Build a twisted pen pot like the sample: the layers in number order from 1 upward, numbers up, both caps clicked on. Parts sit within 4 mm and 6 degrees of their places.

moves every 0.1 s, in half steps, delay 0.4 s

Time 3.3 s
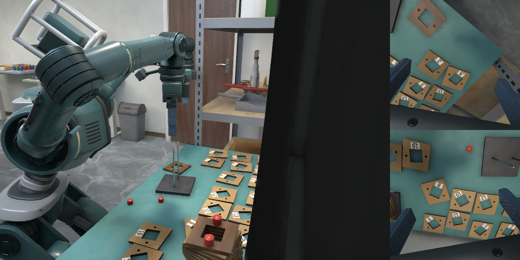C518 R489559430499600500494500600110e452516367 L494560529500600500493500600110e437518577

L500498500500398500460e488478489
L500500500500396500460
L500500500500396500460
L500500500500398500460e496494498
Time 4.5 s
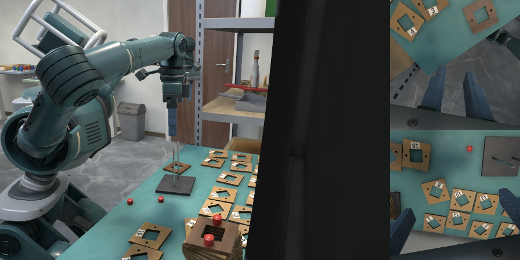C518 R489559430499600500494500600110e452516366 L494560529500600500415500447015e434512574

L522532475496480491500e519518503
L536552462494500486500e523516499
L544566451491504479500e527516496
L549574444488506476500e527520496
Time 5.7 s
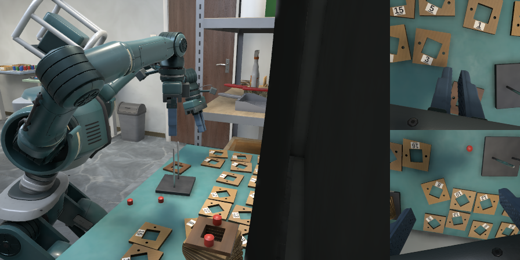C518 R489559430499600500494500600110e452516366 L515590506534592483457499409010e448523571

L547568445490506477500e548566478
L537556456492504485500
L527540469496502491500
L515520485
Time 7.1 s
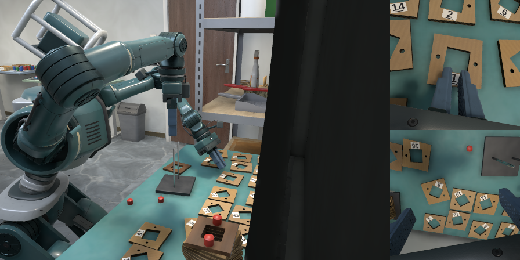C518 R489559430499600500494500600110e452516366 L533615487556577469451500413010e465542561

L516530490
L507520495
L503508499500500500513
L500502500
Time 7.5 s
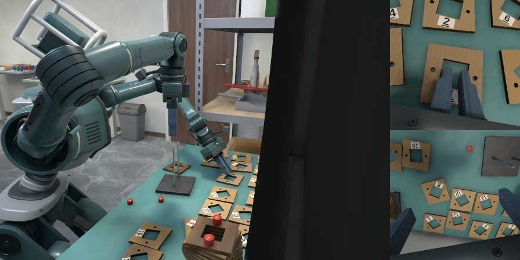C518 R489559430499600500494500600110e452516366 L539620483556577469451500413010e469546556

hold
hold
L500500500500500500507
L500492500
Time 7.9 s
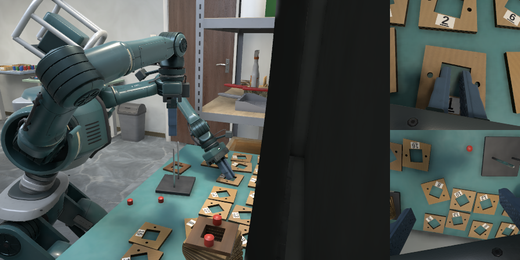C518 R489559430499600500494500600110e452516366 L540622482556577469451500413020e470548555

L498478499500498500500e496480500
L489454499501496498500e490468506
L474432498501494498500e483456511
L457420496500490500500e476446515
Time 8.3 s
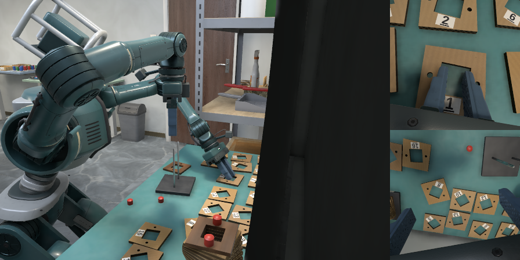C518 R489559430499600500494500600110e452516366 L540622482556577469451500413020e470548555

L445412494499486502500e473440513
L438412493500484500500e470438509
L436414494500482500500e469440504
L434416493500482500500e467440499
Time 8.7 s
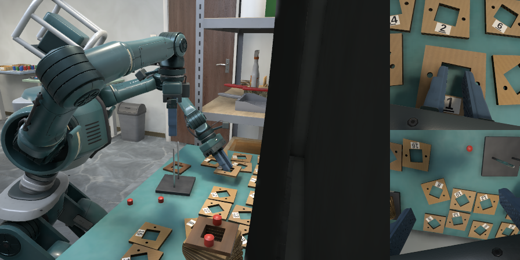C518 R489559430499600500494500600110e452516366 L536611482557577471454500411020e468542556

L432416492500482500500
L428420492500482500500
L421430492499482502500
L409458489501484503500e468450483
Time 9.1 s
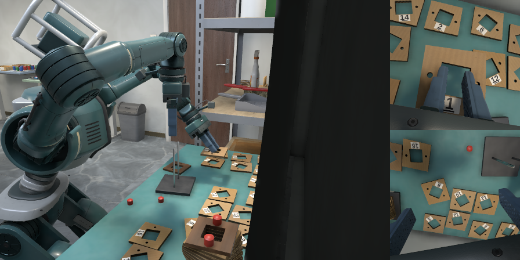C518 R489559430499600500494500600110e452516366 L520590480561576479467500406020e460525558

L403488488502486501503e474456475
L421512491500490500500e488472476
L446526492e499488479
L475522496
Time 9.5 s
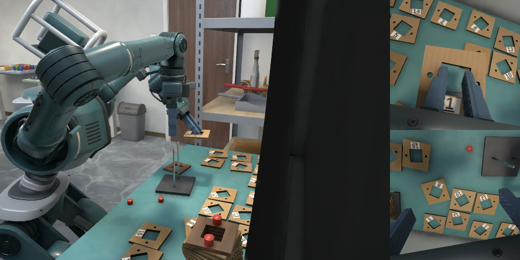C518 R489559430499600500494500600110e452516366 L502576478563576487480500402020e452514556

L492508498
hold
L500500500
hold
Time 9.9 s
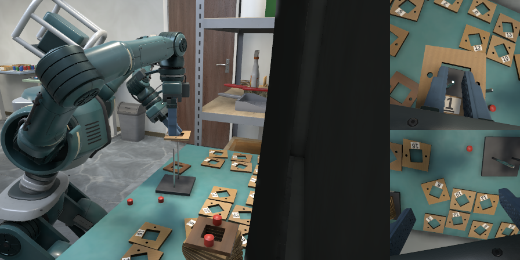C518 R489559430499600500494500600110e452516366 L490579476564576489484500401020e451510553

R502502501500502500460 L501502498502500501507
R514512507504510502460 L499504484
R530524516509518505460 L500506470499500502500
R540532523511526508460 L501506464
R542534527513530509460 L500506466
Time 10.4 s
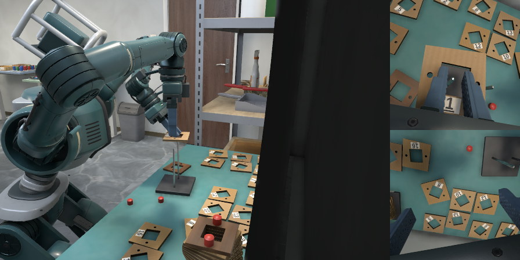C518 R489559430499600500494500600110e452516366 L490579476564576489484500401020e451510552

R542534524514532507460 L499508479500502500500
R542534524514534507460 L500512491
R539530525514532507460e519512512 L500514500
R537530524514532507460e515512510 L499518502
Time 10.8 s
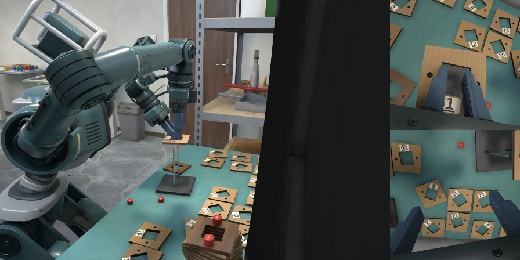C518 R496564434495600507510494599077e457519369 L490580470563577490484500401020e454510545

R538528522514534507464e516516508 L498530499e508506489
R539528520514534507500e517518507 L498546499e516510481
R536528521514532507500e517518507 L500566500e528524476
R536528521514532507500e515518506 L500582500e535536471
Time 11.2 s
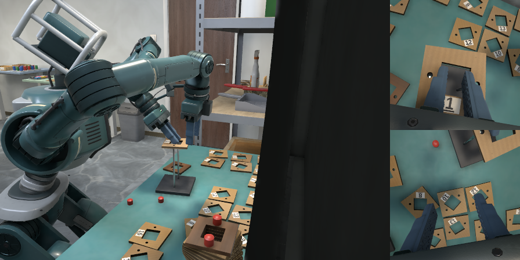C518 R503571439492598517532486594046e461521371 L490583468563577489483500401020e455511543

R536526521514532507500 L500590500e539544468
R536524521514532507500 L498590499e539550468
R537526519514534507500 L497588501e537556468
R535526518514534507500 L499582502e533554472
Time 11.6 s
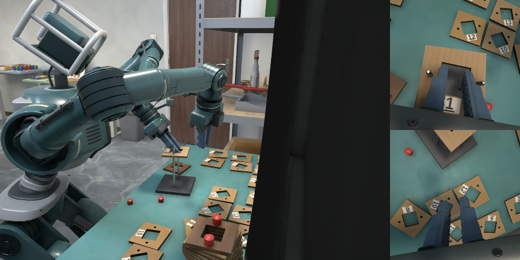C518 R512578444493595531558479579009e465526373 L490595468563577489483500401020e461516538

R535524520516532508500 L500552500
R536524521516532508500 L498522499
R537524519513532509500
R535524518513532509500
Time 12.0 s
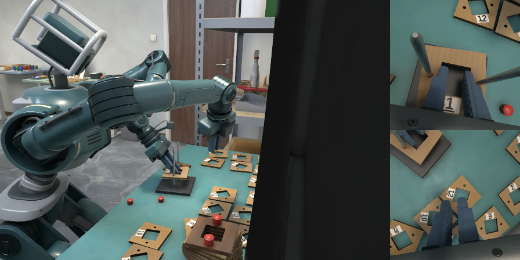C518 R520583448496591541575476562009e468529374 L490612468563577489483500401020e468525533

R537526519514534507500
R538526518514534507500
R540526519514532507500
R539526520514532507500
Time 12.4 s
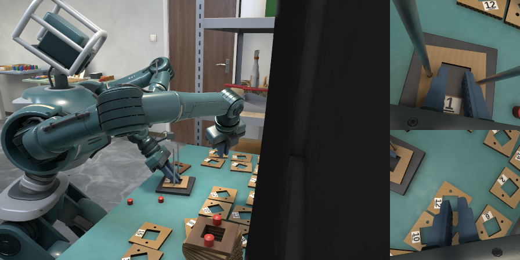C518 R529589453501586552590477536009e471534376 L490619468563577489483500401020e470530530

R539526520514534507500
R540528519514534507500e513512518
R543528518514532507500
R543528520513532509500
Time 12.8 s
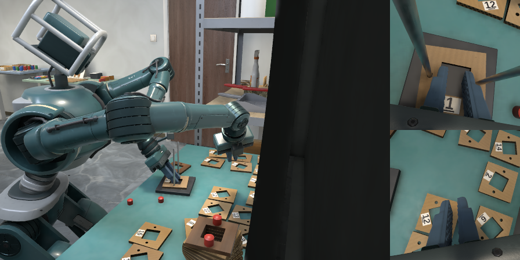C518 R537595457510580559597480510009e474539378 L490619468563577489483500401020e470530530

R545528521513534509500
R547532522514534507500
R548534520514532507500
R551534520514532507500
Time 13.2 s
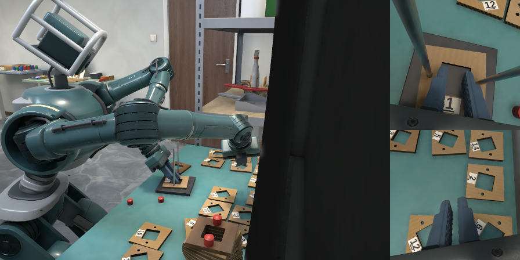C518 R546601461520575563598487484009e477542383 L490619468563577489483500401020e470530530

R546532520511524506500
R538528518505516503500
R521514511
R507504504
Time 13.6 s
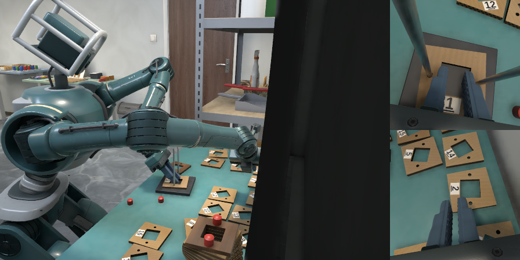C518 R555607465530571564592495462009e480547388 L490619468563577489483500401020e470530530

hold
L500500500500500500490
hold
hold
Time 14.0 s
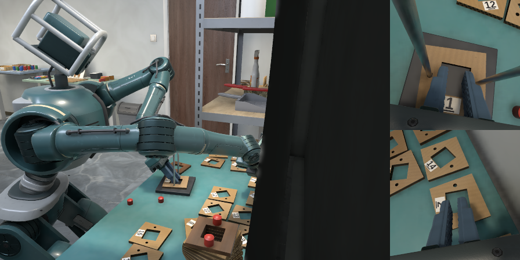C518 R563613469536568563587500450009e483553395 L490619468563577489483500401020e470530530

hold
hold
hold
R503512506502502501500 L500466500
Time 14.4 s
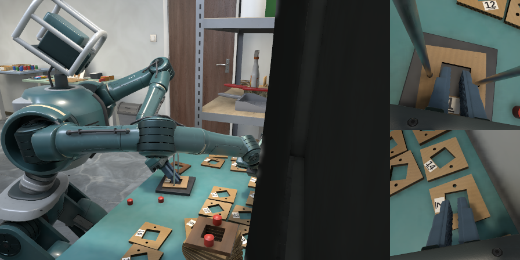C518 R563613469537568563587500450009e483553395 L490619468563577489483500401010e470530530

R507524513 L502428501
R508534520500502500500 L502404501e458434532
R509536521 L500396500e451432533
R509538518500502500500 L501390498e449438537
R509534514 L504392502e453450539
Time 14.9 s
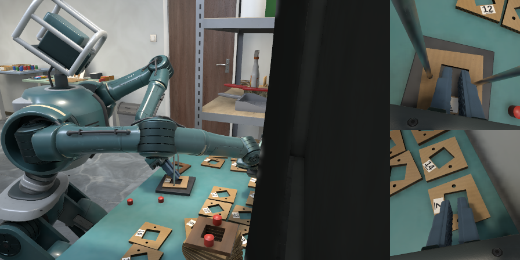C518 R564615470537568563586500450009e483555396 L490612468563577489483500401010e468525533

R506522510 L508392511502502501500e453462548
R503508504500500500513 L515400524501506503500e457478561
L528422546501510503500
R500498500500500500512 L541448569502514505500
